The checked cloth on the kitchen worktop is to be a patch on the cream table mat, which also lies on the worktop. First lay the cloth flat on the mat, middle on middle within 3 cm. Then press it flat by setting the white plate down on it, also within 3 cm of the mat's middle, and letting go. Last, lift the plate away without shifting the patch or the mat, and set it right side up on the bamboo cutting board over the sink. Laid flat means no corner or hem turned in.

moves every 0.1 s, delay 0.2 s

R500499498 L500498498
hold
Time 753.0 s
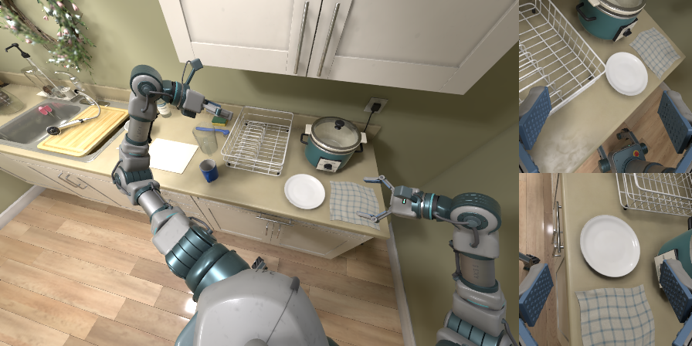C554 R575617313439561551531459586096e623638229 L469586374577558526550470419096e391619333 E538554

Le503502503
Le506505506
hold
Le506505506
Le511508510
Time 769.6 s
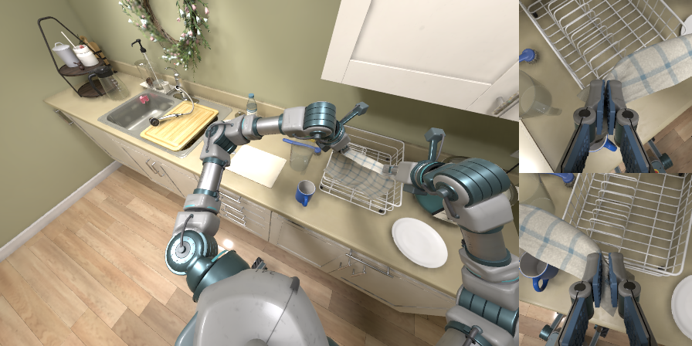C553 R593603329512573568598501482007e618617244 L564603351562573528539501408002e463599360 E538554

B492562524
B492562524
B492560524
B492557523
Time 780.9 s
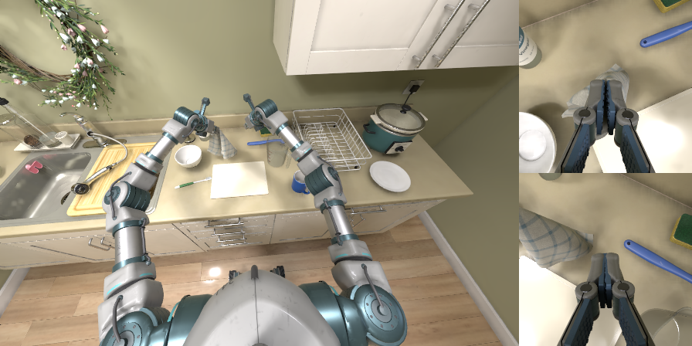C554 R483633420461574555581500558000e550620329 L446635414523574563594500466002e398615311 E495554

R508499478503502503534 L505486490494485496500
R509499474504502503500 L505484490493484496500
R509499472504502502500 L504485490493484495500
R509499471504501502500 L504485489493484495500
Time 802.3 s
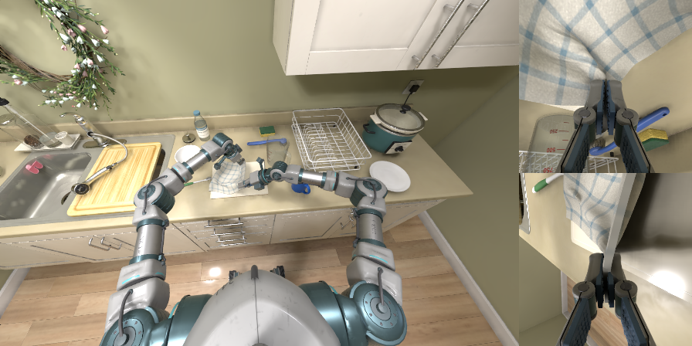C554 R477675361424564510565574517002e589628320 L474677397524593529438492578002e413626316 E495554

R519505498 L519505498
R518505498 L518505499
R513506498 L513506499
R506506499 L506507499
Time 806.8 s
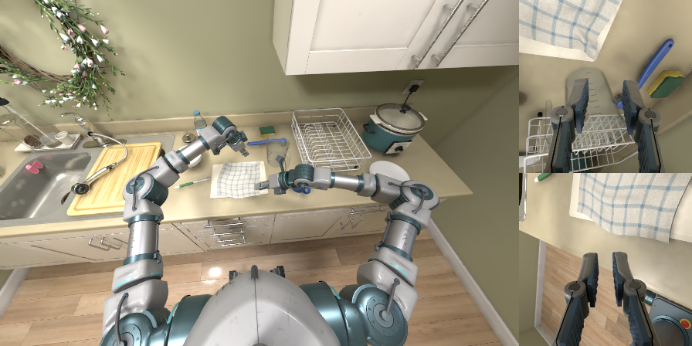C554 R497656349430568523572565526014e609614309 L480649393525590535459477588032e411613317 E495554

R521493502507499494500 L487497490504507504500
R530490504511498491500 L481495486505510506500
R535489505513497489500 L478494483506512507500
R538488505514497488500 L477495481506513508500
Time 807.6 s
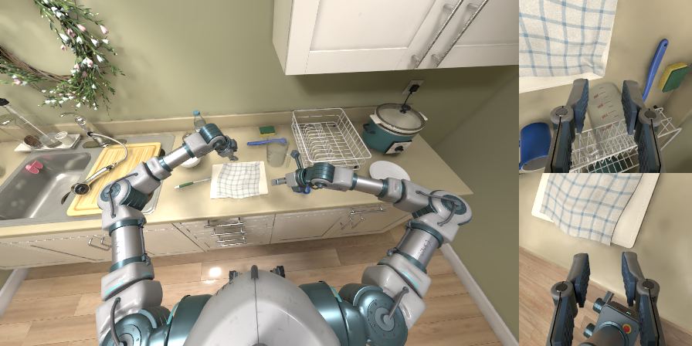C554 R518651352444574538581539544031e620609296 L467647384521588542486460591032e395611310 E495554

R539492504514498488500 L476495481507514509500
R539493503514498488500 L476494482507514509500
R538494502514497488500 L476494482506514509500
R539496502514498488500 L476494482506514509500
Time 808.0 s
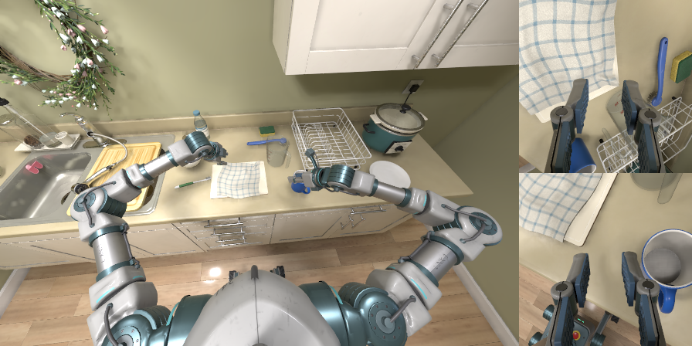C554 R536647354456573552584513553031e628609284 L457645377519586547512450586032e383610302 E495554

R540498502513498488500 L475495482506514508500
R546499501508498486500 L476495481506514508500
R551501500504499485500 L476495481507514509500
R553503499502499484500 L476494482507514509500
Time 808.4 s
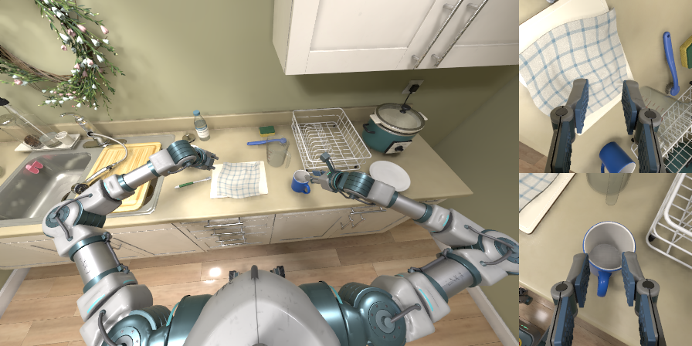C554 R554646355467568565582486556031e635612270 L446643370518583552536445575032e373610293 E495554

R553505498502499484500 L476495482506514508500e482498472
R553508497502499484500 L476495482506513508500
R552510496501500484500 L476495482507513509500
R551511495501500484500e501507478 L476495482507514509500
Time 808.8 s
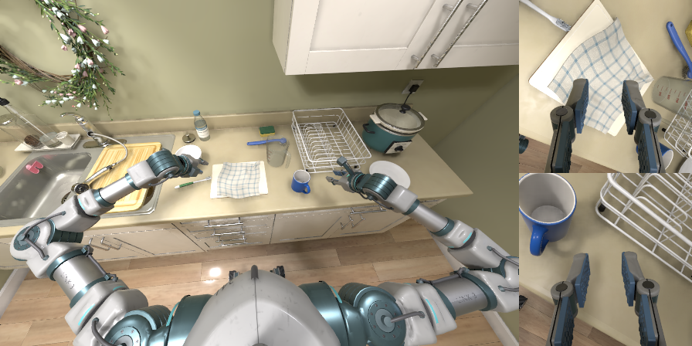C554 R578648355481571568575465557031e638615256 L436641362519580557559444558032e364610280 E495554

R551511495502499484500e500508478 L476494482506514509500
R551512495502499484500e500506479 L477494481506514508500
R552511495502500484500e499503481 L477494482507514508500
R552512495502500484500e498504483 L476495482507514509500
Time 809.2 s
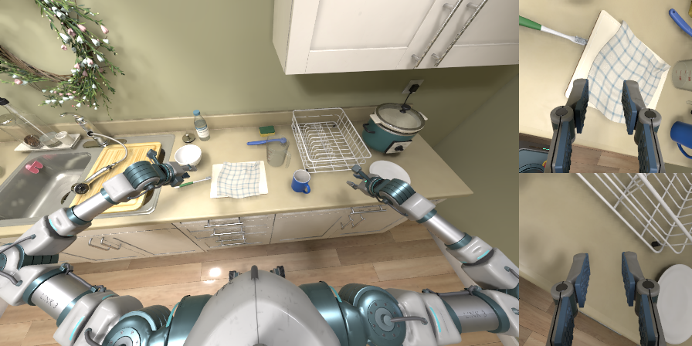C554 R601653353498572570563447557031e639617244 L425639354521576561576448538032e356611266 E495554

R551511495502499484500 L476495482507514509500
R551511495502499484500 L477495482507513508500
R551512495502499484500 L479495483506512508500
R550511495502499485500 L484496487504510506500
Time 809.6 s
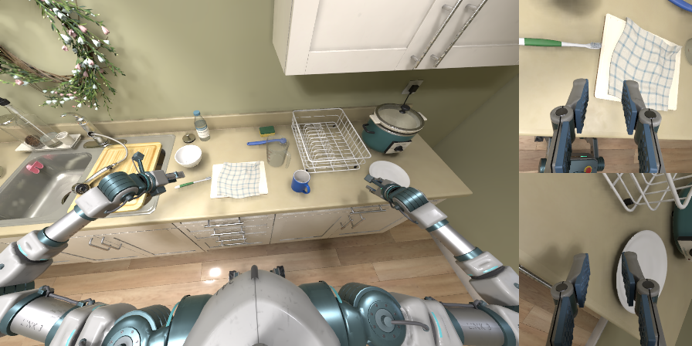C553 R624660352514568572548432556031e638619236 L415638347525572565588456515032e352612250 E495554

R547511495502500486500 L489497492503507504500
R538509496501500488500e499502497 L494498496
R526505497501500492500e500502498
R513501498501500496500e500501500
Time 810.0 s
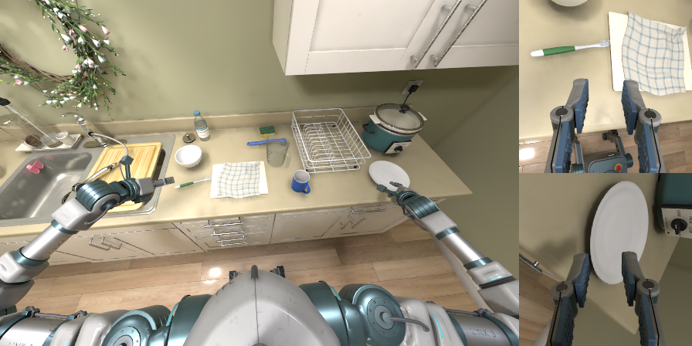C553 R647666350528562574530422554031e638618231 L408636342529569566593464498032e351613239 E495554

Re500500500
hold
hold
hold
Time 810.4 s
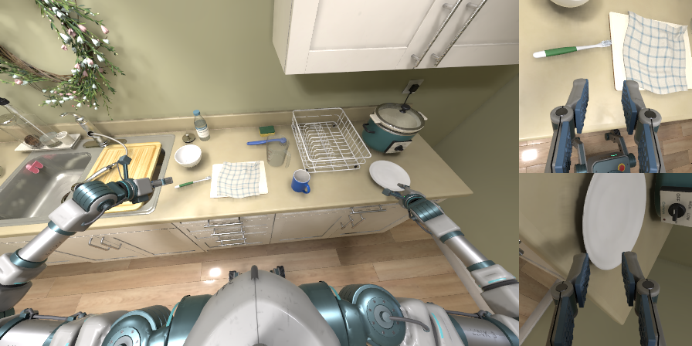C553 R654667349532559574524419554031e637618230 L407635342528569566593464497032e350613239 E495554

hold
R499497500
R499497501 L499500499
hold
hold
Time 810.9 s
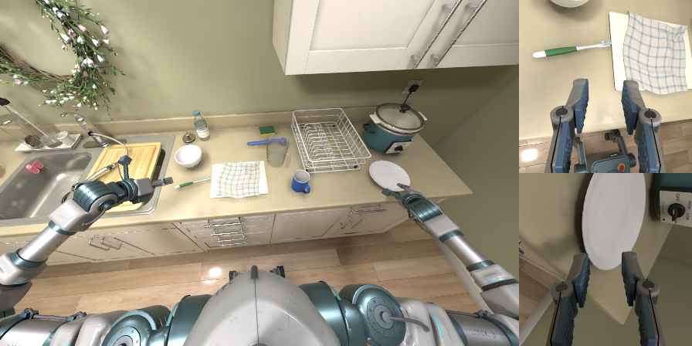C553 R654667349532559574524419554031e637618231 L407636342528569566593464497032e350613239 E495554

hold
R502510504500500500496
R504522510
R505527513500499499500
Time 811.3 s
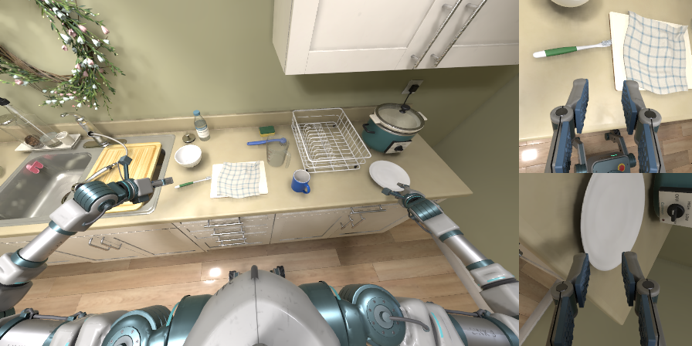C553 R654668350532559574524419554031e637618231 L407636342528569566593464497032e351613239 E495554

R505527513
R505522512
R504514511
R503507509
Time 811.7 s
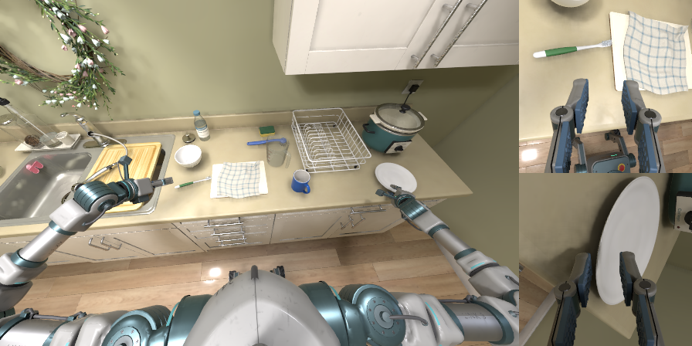C553 R657680356532559574523419554027e638619240 L407636342528569566593464498032e350613238 E495554

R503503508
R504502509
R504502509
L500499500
